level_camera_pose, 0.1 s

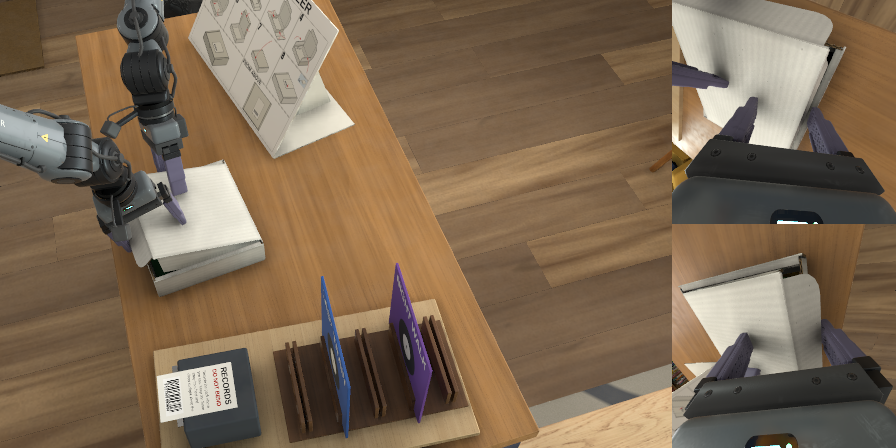R -314 1100 806, 24 96 10, -89 26 -38, 94. L -297 1104 923, 12 91 -39, -47 40 79, 71. Base. Camera 1181, 0 80 60, 100 -1 0
R421775452524596510411526462094 L426776481512591461453540579071 B500500500

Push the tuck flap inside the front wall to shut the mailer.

R425776454521597509410523463094 L426779481512591459454541579071
